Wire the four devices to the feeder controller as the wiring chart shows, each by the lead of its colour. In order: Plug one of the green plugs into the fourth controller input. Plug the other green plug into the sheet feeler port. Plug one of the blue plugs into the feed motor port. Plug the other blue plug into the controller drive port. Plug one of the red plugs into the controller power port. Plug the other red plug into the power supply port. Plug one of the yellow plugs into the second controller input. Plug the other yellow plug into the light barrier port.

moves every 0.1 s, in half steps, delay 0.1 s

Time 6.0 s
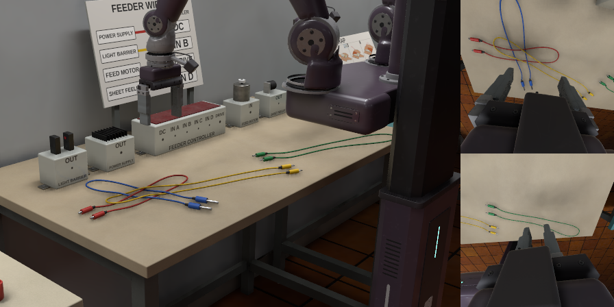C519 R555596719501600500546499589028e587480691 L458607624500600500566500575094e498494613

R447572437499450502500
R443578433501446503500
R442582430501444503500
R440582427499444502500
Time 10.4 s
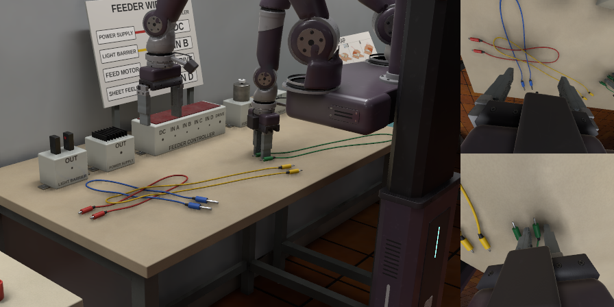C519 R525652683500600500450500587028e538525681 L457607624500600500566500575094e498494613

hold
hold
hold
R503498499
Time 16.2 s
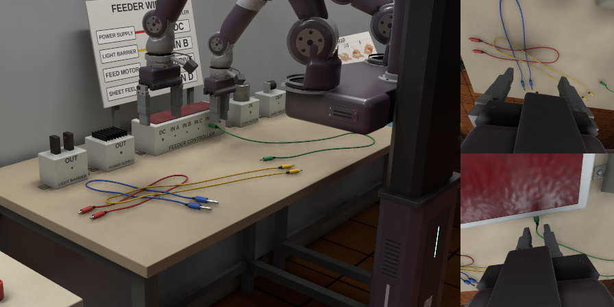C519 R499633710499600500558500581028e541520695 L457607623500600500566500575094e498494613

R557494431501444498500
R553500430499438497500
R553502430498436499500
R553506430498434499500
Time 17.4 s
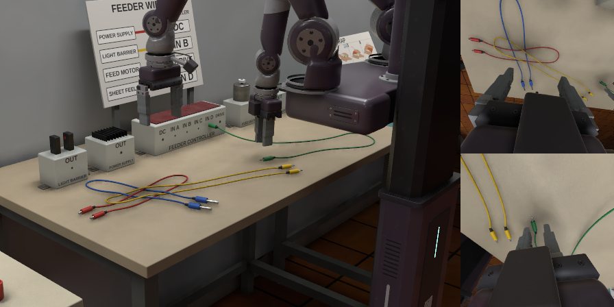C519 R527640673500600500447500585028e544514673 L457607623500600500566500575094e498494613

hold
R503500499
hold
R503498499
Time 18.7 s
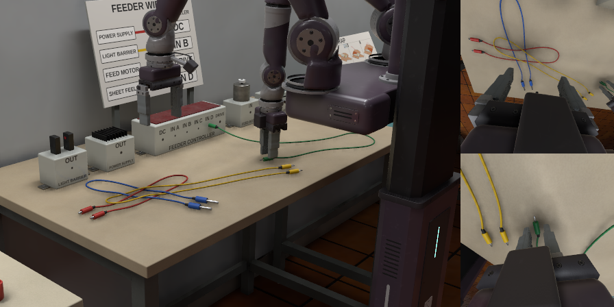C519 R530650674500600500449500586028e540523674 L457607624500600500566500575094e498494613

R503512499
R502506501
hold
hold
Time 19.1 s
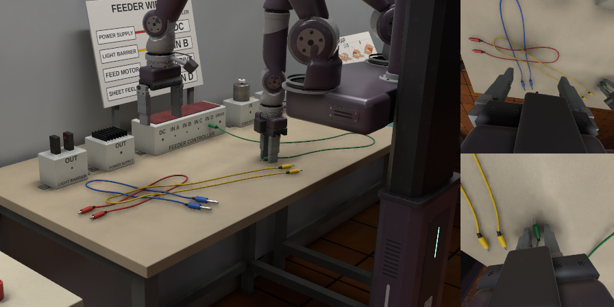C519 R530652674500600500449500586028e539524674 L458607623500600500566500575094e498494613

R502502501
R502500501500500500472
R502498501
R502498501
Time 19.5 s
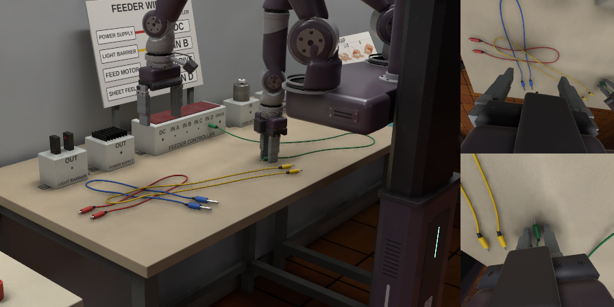C519 R530651674500600500449500586011e539524674 L457607623500600500566500575094e498494613

R502500501500500500510
hold
hold
hold
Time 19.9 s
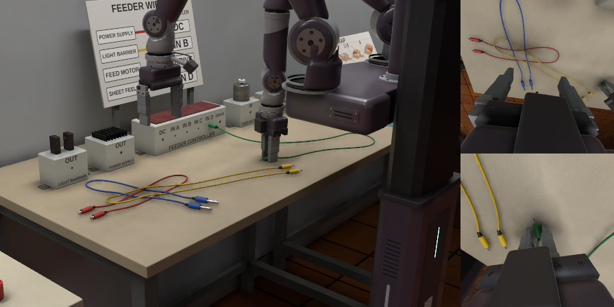C519 R530652674500600500449500586021e540524674 L457607624500600500566500575094e498494613

hold
hold
hold
hold
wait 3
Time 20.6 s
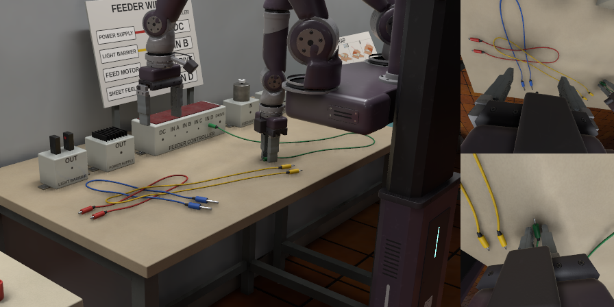C519 R530651674500600500449500586021e540524674 L457607624500600500566500575094e498494613

hold
R502498501500500500479
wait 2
R503500499
R503498499
R503488499
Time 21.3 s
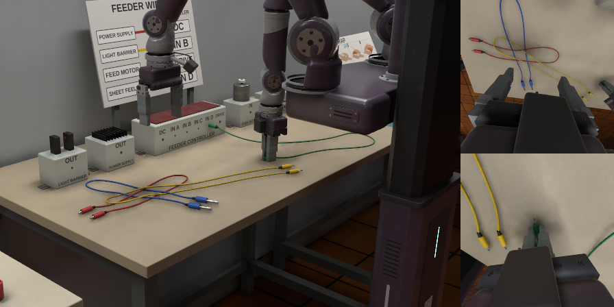C519 R530651674500600500449500586011e540524674 L457607624500600500566500575094e498494613

R504476502
R508458512500502500500e521462512
R514446528500508500500e531452523
R524460559500516500500e529464548
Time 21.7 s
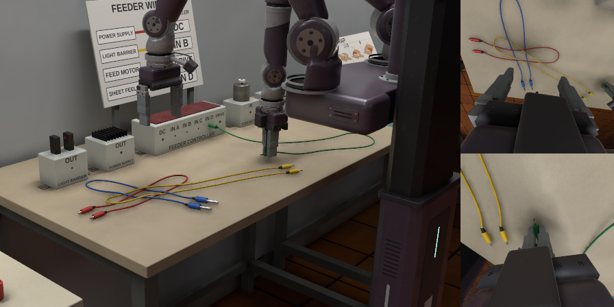C519 R531643677500600500452500587011e544516676 L457607623500600500566500575094e499494613

R533480587500526500500
R537490602500532500500
R538492607500532500500
R538492607500532500500
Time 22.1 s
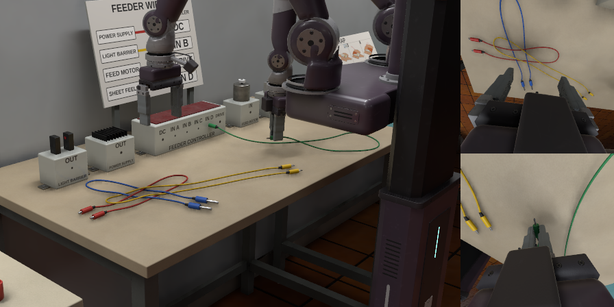C519 R537640695499600500468500595011e550513693 L457607624500600500566500575094e498494613

R540492608500532500500
R540492608501534498500
R541492608501534498500
R541494608503532499500
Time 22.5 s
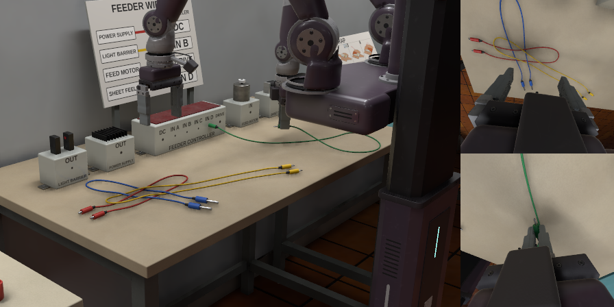C519 R545639718500600499493501600011e559512711 L458607624500600500566500575094e498494613

R540492608503532499500
R540492606503534499500
R540492606503534499500
R540492606500532500500
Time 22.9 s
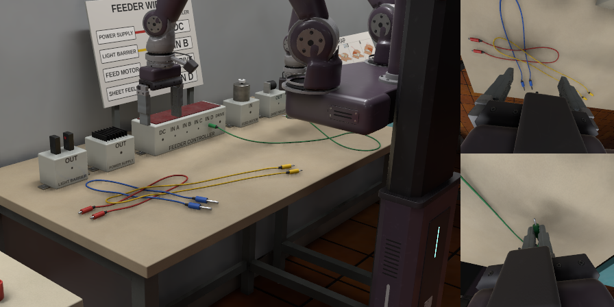C519 R554637741500600499518501598011e570514723 L457607624500600500566500575094e498494613

R540492608500532500500
R540492608503534499500
R534494605503534499500
R508506594503534499500
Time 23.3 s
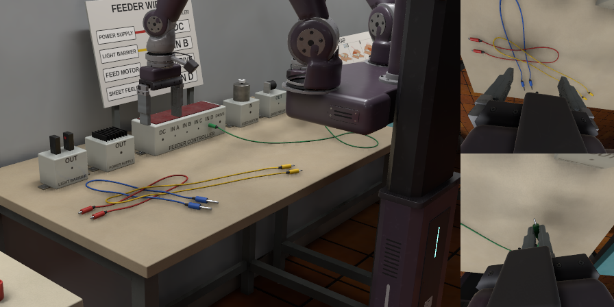C519 R563636767500600499544501590011e578518734 L458606624500600500566500575094e498494613

R483520578503534499500
R468524556503530499500
R465520539502522501500
R472512524502514501500
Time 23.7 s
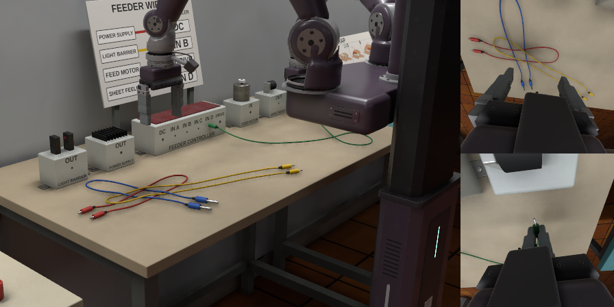C519 R558640779500600499561500579011e576529739 L458607624500600500566500575094e499494613

R483506514
R490502507
hold
hold
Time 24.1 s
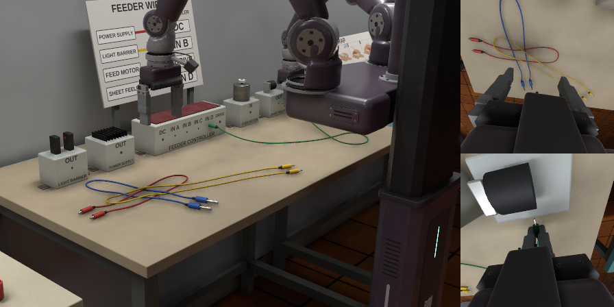C519 R554642782500600500564500577011e575532739 L458607624500600500566500575094e499494613

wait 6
R499498497
hold
hold
hold
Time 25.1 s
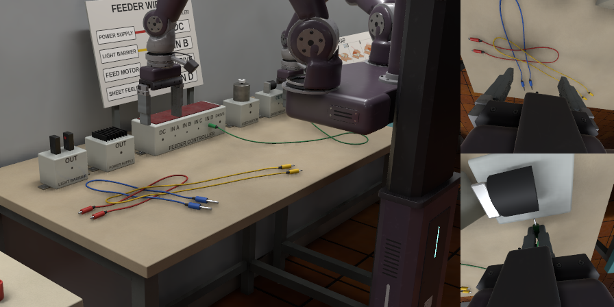C519 R554642782500600500564500577011e575532739 L458607624500600500566500575094e499494613

R496498505
R491500509
R492500507
R494498508
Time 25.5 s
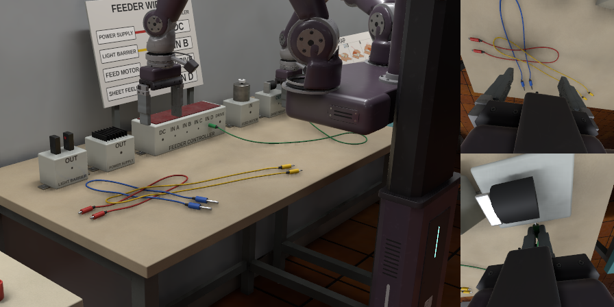C519 R553642784500600500564500577011e574534740 L458607624500600500566500575094e499494613

R492498507
R490498507
R485496509
R482498512
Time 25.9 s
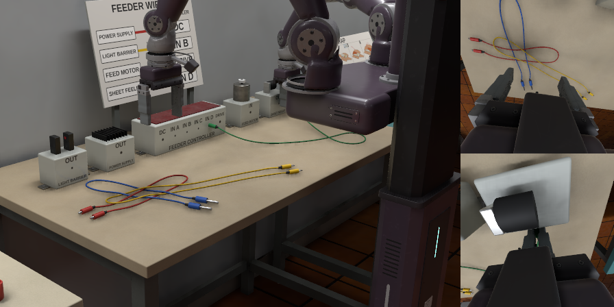C519 R551642786501600500565500576011e573536740 L458606624500600500566500575094e499494613

R481498513
R479498513
R481498513
R489498506
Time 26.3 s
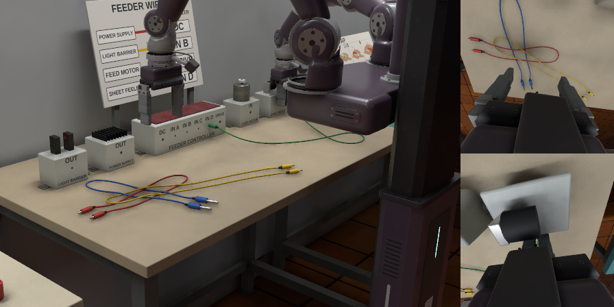C519 R550642787501600499565500576011e572539741 L458606624500600500566500575094e498494613

R493498501
R499498497
R500496496
R502496495
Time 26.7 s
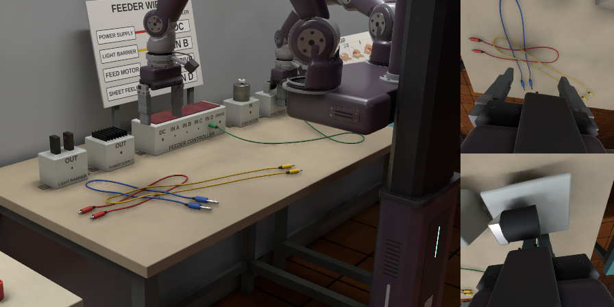C519 R550642787501600500565500576011e572537740 L457607624500600500566500575094e498494613

hold
R501496494
hold
hold
R501496494499500502517
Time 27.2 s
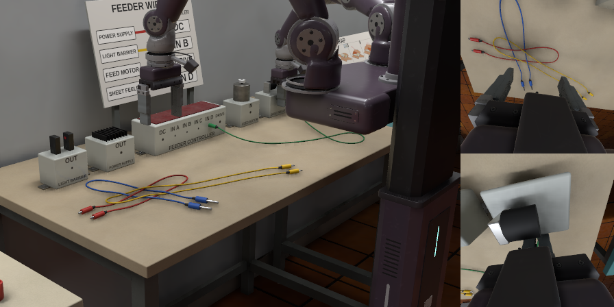C519 R550642787500600500565500576011e573537740 L458606624500600500566500575094e499494613

hold
hold
hold
R503498499 L500500500500500500460
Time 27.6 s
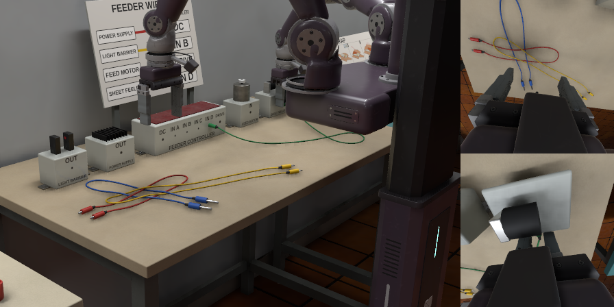C519 R550642786500600500565500576028e573537740 L458606624500600500566500575094e499494613

R503490499 L503500503502506501460
R504478495 L506502505503512503460
R517462486 L512504508503522503475
R529454469 L518508513503534503500
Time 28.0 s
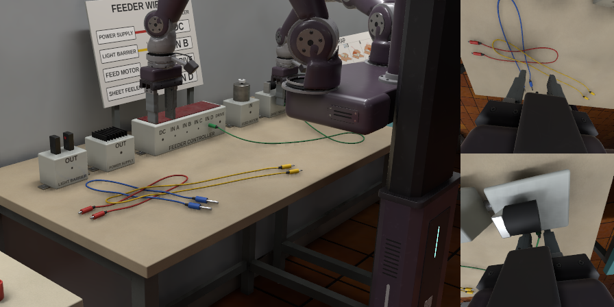C519 R551638785500600500565500576028e574531739 L459607625498600501573500568030e499494613

R533458440 L526512520503546503500
R529468416 L530514526505554502500
R514478414 L532514527506560501500
R499484423 L532516527504562500500
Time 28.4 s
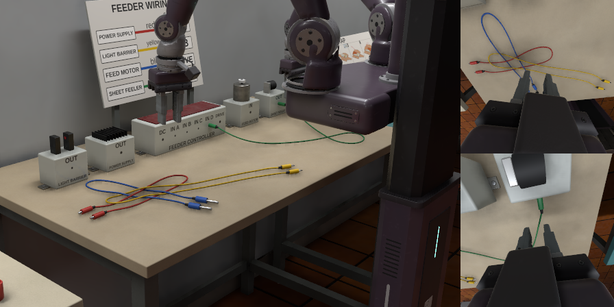C519 R556630770499600501565500576028e576517732 L465611631498600505594500534030e500494616

R494490445 L531516529504562502500
R497494468 L533516530504562500500
R500496485 L533514530504562500500
L533514528506562501500
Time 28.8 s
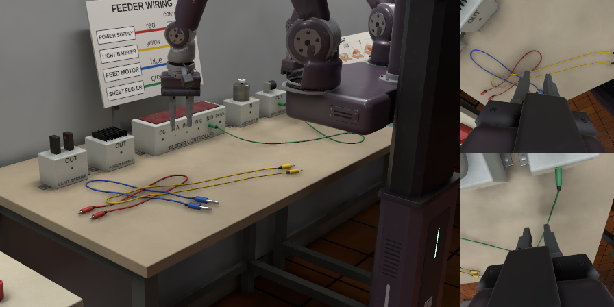C519 R555629762500600500564500576028e575513728 L471614637501600508600500493030e501496619

L533514528507562499500
L533516528505562498500
L533516528503562497500
L533516528503564497500
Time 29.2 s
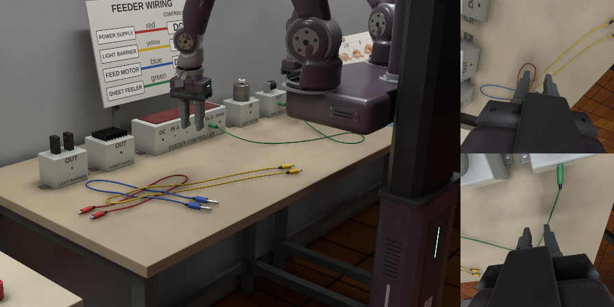C519 R555629762500600500565500576028e575513728 L478618643506599510585500447030e502499624

L534516526504564495500
L534514526504562495500
L534514526504562495500
L532516525504562495500
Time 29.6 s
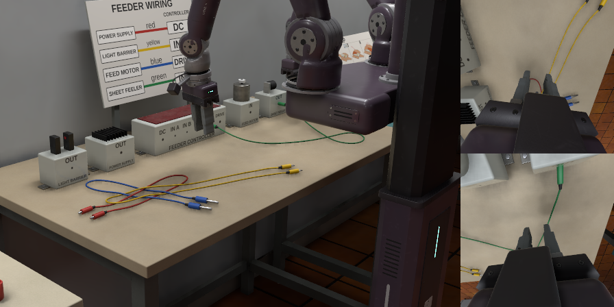C519 R555629762500600500565500576028e575513728 L486622651514599506544500410030e503503629

L533516524502562496500
L533516524502560496500
L532514525502560495500
L530514522502556495500
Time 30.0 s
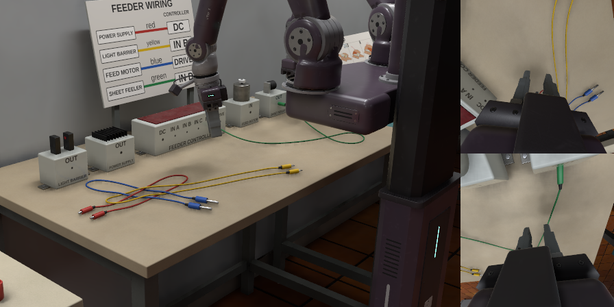C519 R555629762500600500565500576028e575513728 L494626657519598499498500400030e505507637

L525512518501548498500
L519508515500538500500
L513506510501526498500
L507504503503516499500
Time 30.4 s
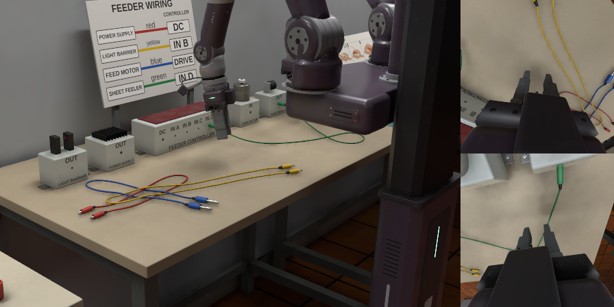C519 R555629762499600500565501576028e575513728 L498629660519598493468499405030e507510642

L504500500502506501500
hold
L501498498
hold
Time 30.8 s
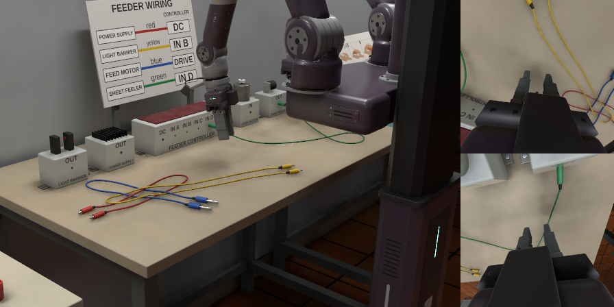C519 R555629762499600500565501576028e575513728 L498629661518598493466500406030e507510642

hold
hold
hold
L502498496
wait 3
B497506500
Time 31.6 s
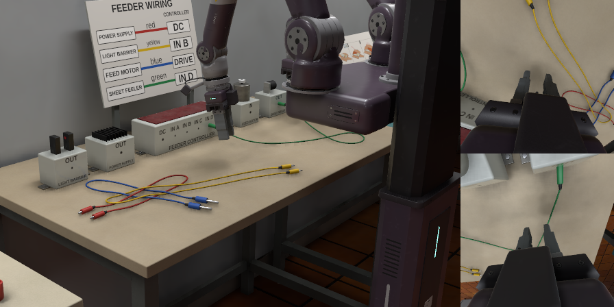C519 R555629762499600500565501576028e575513728 L498629660518598493466500406030e507510642

B492516501
R500496491 B487527501
L497498488 B483537501
B479545501
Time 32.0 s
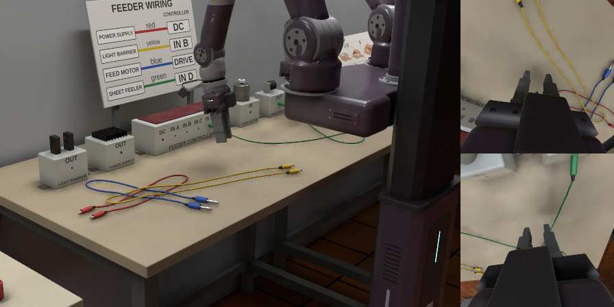C519 R551629748499600500564501577028e571512716 L494629646518598493466500406030e504510630

B476551501
B474555502
B473557502
B473557502
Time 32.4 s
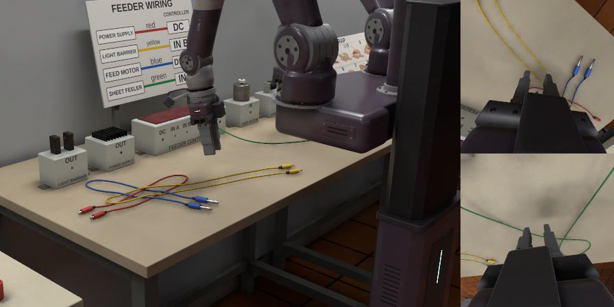C519 R543629721500600500564501577028e564513691 L487629619518598493466500406030e497510604

B474554502
L501498498 B476548501
B480541501
R503500503500500500500 B484533501
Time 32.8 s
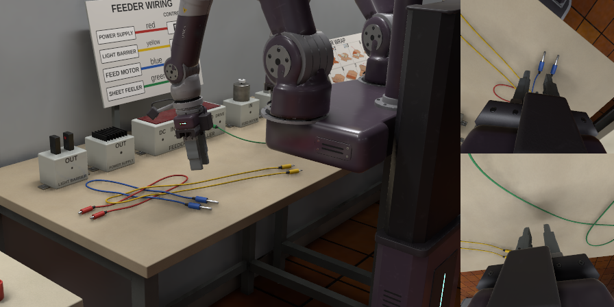C519 R536629699500600500564500577028e557513668 L481629596519598494467500406030e491510581

B489523501
B495512500
hold
hold
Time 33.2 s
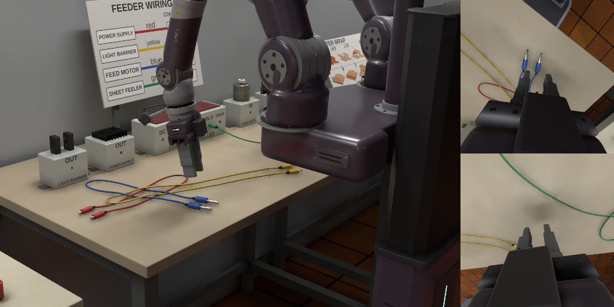C519 R535629694500600500564500577028e555513661 L479629592519598494467500406030e489510574

hold
hold
hold
hold
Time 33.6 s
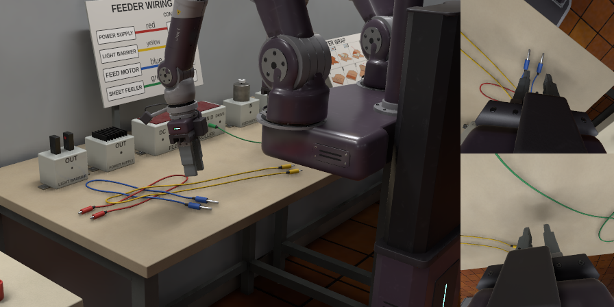C519 R535629695500600500564500577028e555513661 L480629592518598494467500406030e489510574

hold
hold
L501508498500502500500
L499520493
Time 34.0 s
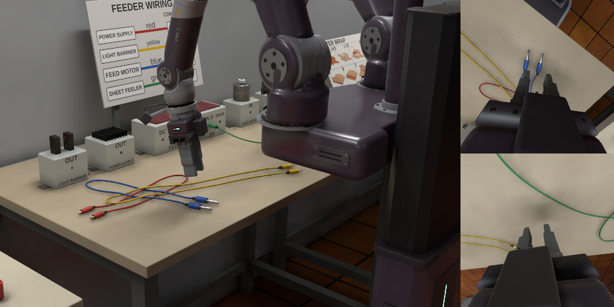C519 R535629695500600500564500577028e555513661 L479630592519598493466500406030e489510574

L496538489500504500500
L496552489500508500500
L495558491500508500500
L497558492
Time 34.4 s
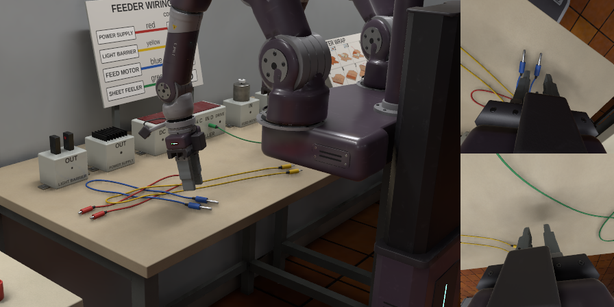C519 R535629695500600500564500577028e555513661 L478642591519598492462500408030e484519577

L501546494502502501500
L502532496
L499522497
L501514498
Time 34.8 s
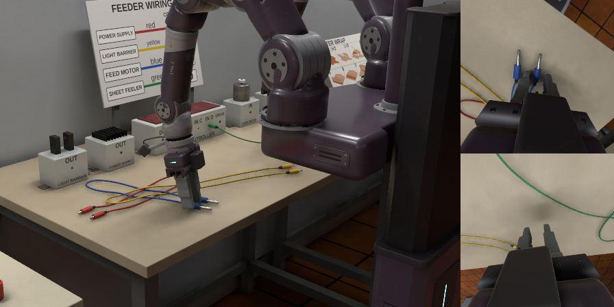C519 R535629695500600500564500577028e555513661 L478649590519598492461500408030e482527579

L501506498
hold
hold
L501498498
L501496498
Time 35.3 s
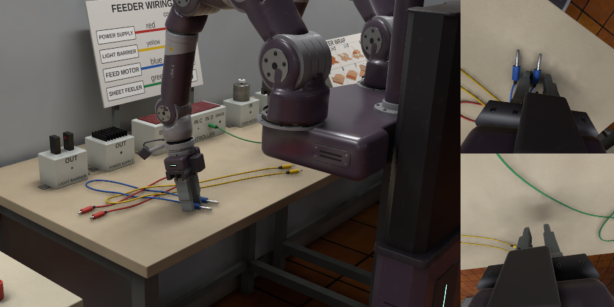C519 R535629695500600500564500577028e555513661 L478649590518598493461500408030e482527579

L500494500
L498496504500502500500
L499502502
L500506500
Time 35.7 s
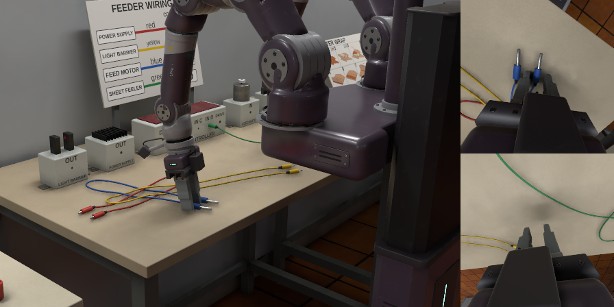C519 R535629695500600500564500577028e555513661 L478649591518598492460500408030e482527579

L501504498
hold
hold
hold
hold
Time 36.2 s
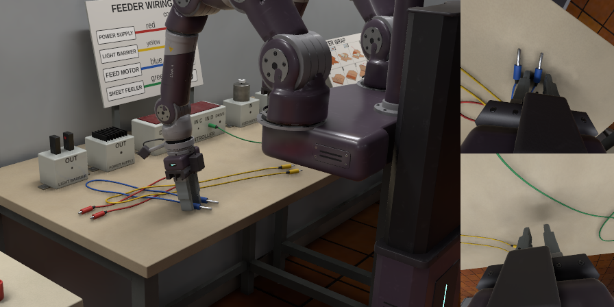C519 R535629695500600500564500577028e555513661 L478649591518598492460500408030e482527579

L501500498
L501498498500500500470
hold
hold
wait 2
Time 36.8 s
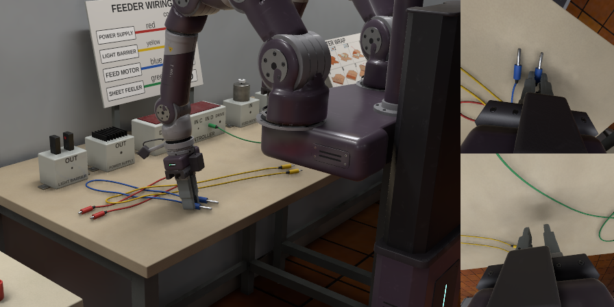C519 R535629695500600500564500577028e555513661 L478649591518598492460500408013e482527579

L501488498
L501478498
L505462504500496500500
L508452512500486500500
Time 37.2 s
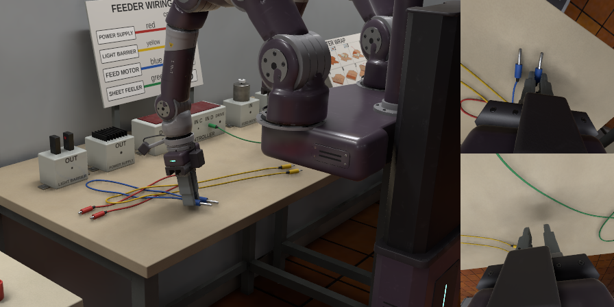C519 R535629695500600500564500577028e555513661 L478643592518598493463500407013e484523578

L511460520500468500500
L516474527498450499500
L517486532500442500500
L518490532500440500500
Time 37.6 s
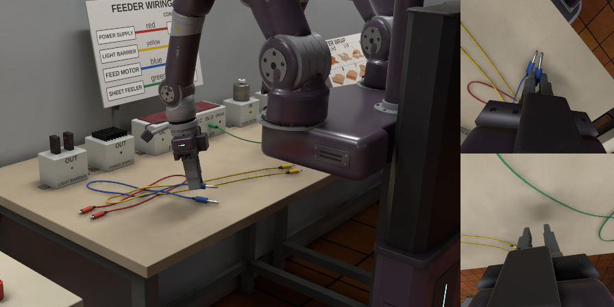C519 R535629695500600500564500577028e555513661 L482638599519598500500500400013e487518578

L518490532500438500500
L518490534502438501500
L516492533502440501500
L517492532501440498500
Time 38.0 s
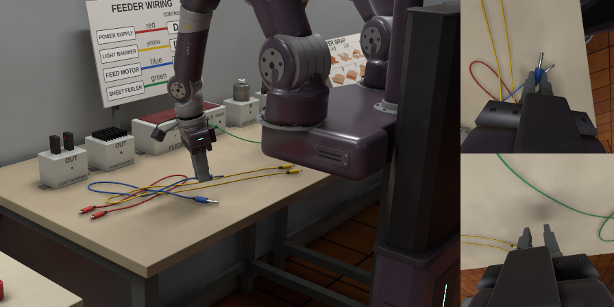C519 R535629695500600500564500577028e555513661 L486636606517598509546500411013e491516580

L517490532500438500500
L516490533499438502500
L517490532498438504500
L516490529497440503500
